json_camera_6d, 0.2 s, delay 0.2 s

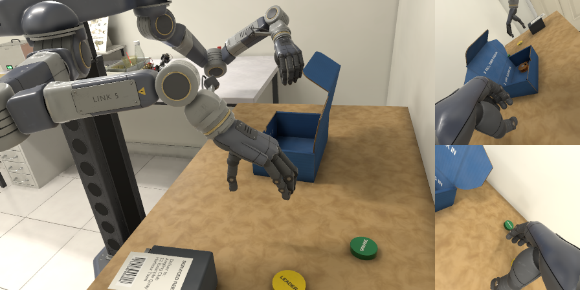R 76 74 616, 12 87 47, 98 -1 -21, 80, tips 15 -1 124, 21 94 125, 3 95 125, -12 95 121, -28 96 107. L 220 -210 1096, 13 97 22, -3 -21 98, 23, tips 15 -28 124, 21 -66 126, 4 -66 126, -12 -66 121, -28 -68 109. Base. Camera 1246, -12 -88 -46
{"right": {"position": [0.076, 0.074, 0.616], "rotation": [0.181, -0.485, 0.856, 0.977, -0.014, -0.214], "gripper": 0.080, "thumb": [0.015, -0.001, 0.124], "index": [0.021, 0.094, 0.125], "middle": [0.003, 0.095, 0.125], "ring": [-0.012, 0.095, 0.121], "little": [-0.028, 0.096, 0.107]}, "left": {"position": [0.220, -0.210, 1.096], "rotation": [-0.991, 0.133, -0.001, -0.030, -0.214, 0.976], "gripper": 0.023, "thumb": [0.015, -0.028, 0.124], "index": [0.021, -0.066, 0.126], "middle": [0.004, -0.066, 0.126], "ring": [-0.012, -0.066, 0.121], "little": [-0.028, -0.068, 0.109]}, "base": [0.000, 0.000, 0.000]}

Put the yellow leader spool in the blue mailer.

{"right": {"position": [0.104, 0.151, 0.551], "rotation": [0.158, -0.479, 0.863, 0.980, -0.030, -0.196], "gripper": 0.080, "thumb": [0.015, -0.001, 0.124], "index": [0.021, 0.094, 0.125], "middle": [0.004, 0.095, 0.125], "ring": [-0.013, 0.095, 0.122], "little": [-0.028, 0.096, 0.107]}, "left": {"position": [0.221, -0.210, 1.096], "rotation": [-0.991, 0.132, -0.002, -0.031, -0.214, 0.976], "gripper": 0.023, "thumb": [0.015, -0.028, 0.124], "index": [0.021, -0.066, 0.126], "middle": [0.004, -0.065, 0.126], "ring": [-0.012, -0.066, 0.121], "little": [-0.028, -0.068, 0.109]}, "base": [0.000, 0.000, 0.000]}
